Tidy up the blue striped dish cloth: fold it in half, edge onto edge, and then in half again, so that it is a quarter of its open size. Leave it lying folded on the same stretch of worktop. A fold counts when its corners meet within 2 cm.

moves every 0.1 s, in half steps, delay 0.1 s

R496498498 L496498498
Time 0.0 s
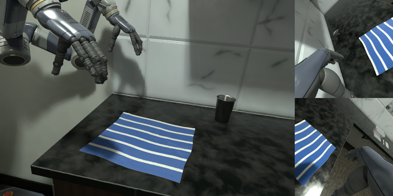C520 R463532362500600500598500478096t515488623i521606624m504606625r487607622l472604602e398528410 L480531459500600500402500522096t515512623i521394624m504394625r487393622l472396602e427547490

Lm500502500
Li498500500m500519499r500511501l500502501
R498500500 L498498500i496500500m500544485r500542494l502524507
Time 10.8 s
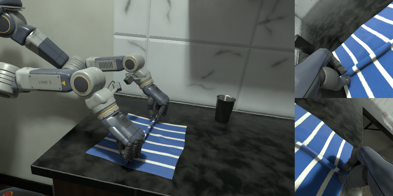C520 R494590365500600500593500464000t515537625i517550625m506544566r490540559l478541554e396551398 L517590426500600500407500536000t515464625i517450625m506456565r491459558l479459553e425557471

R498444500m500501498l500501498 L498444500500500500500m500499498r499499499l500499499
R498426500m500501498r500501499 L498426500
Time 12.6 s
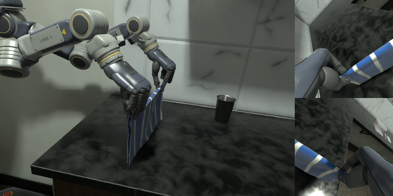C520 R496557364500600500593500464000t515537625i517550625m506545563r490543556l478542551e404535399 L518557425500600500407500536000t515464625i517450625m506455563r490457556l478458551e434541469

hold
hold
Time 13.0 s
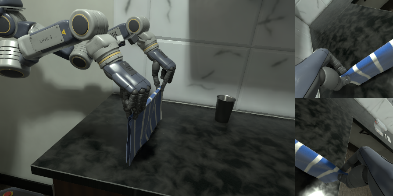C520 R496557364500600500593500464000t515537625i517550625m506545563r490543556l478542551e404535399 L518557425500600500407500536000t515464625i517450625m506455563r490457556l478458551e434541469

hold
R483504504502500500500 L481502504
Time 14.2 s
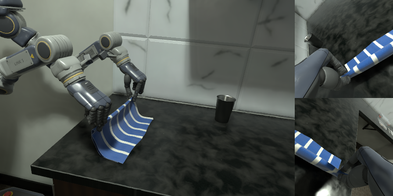C520 R469575375500600500593500464000t515537625i517550625m506545563r490543556l478542551e380555411 L492575436500600500407500536000t515464625i517450625m506455563r490457556l478458551e415567482

R450554519 L450554517
R458544514 L458542514
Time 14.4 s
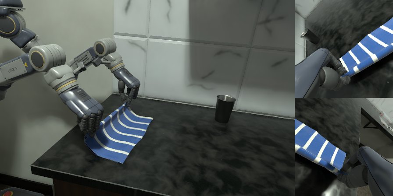C520 R463583378500600500593500464000t515537625i517550625m506545563r490543556l478542551e369564411 L485583438500600500407500536000t515464625i517450625m506455563r490457556l478458551e404575483

R469530509e464518498 L469530511
R483516504 L481516506
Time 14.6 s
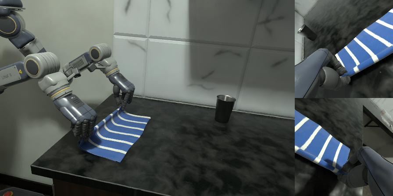C520 R459586379500600500593500464000t515537625i517550625m506545563r490543556l478542551e367565411 L482586439500600500407500536000t515464625i517450625m506455563r490457556l478458551e401577483

R494504501
hold
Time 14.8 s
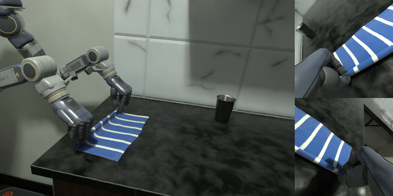C520 R457588379500600500593500464000t515537625i517550625m506545563r490543556l478542551e364566411 L479589440500600500407500536000t515464625i517450625m506455563r490457556l478458551e398578482

hold
R496500500 L496498498t501486496i502512495
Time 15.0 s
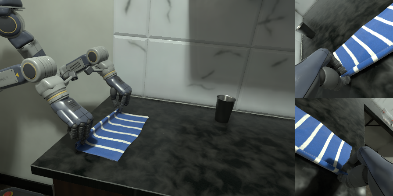C520 R457589380500600500593500464000t515537625i517550625m506545563r490543556l478542551e364566411 L479589440500600500407500536000t515464625i517450625m506455563r490457556l478458551e398578482

R492500499t501504498i500499499m500500503r500499502l501499501 Lt501495498i501503499m500500503r500501502l500501501
R490500499t501488500i499517502m500499506r500499503l501497503 L492498499t500510500i499484502m500501506r500504504l501503503
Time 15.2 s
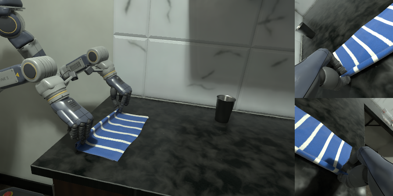C520 R457589380500600500593500464000t515537625i517550625m506545563r490543556l478542551e364566411 L479589440500600500407500536000t515464625i517450625m506455563r490457556l478458551e398578482

R488500501t500477500i498526501m500497509r500498508l501498507 L490498501t500521499i498473501m500503509r500502508l501502507
R483498504t500477500i499528500m500499505r500498507 L483498504t500523500i498471500m500501508r500501507
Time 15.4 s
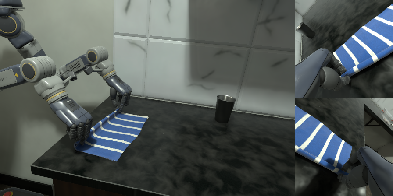C520 R456589380500600500593500464000t515536624i516553625m506544566r490542558l478540553e363567411 L479589440500600500407500536000t515465625i517448626m506456566r490459558l478460552e398579482

R479492508i499517499l500500504 L477494508t500515499m500501504l500500504
R475484507m500501503r500499503l500500502 L475484507i500493499m500500502r500500502l500500502
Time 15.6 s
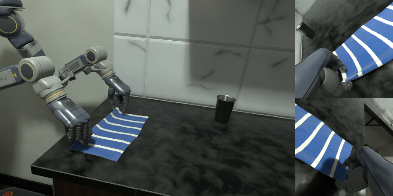C520 R455589380500600500593500464024t515519625i515573626m506542571r490541563l479539557e362567411 L477589441500600500407500536024t515481625i515427626m506458571r490460563l479461557e397579482

R475474509498498500500 L475472507500502500500t500501500m500499502r500500502
R479454506498488500500r500500501 L477454508500514500500r500500501
